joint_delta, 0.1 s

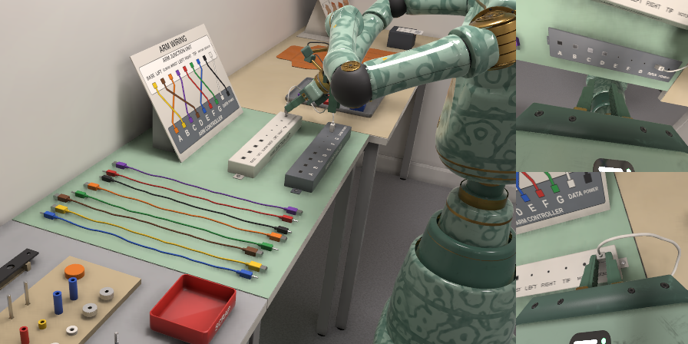R joints 90 15 -121 91 48 -73 -52, 588 -67 71, 71 0 -70, 0 -100 0, 15. L joints 74 38 -71 118 123 -128 -58, 408 142 179, -1 0 -100, 0 -100 0, 27. Torso joints 327. Base. Camera 71 1613 729, 30 -84 -45, -93 -37 7

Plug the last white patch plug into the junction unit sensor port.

R499494490493495508507485
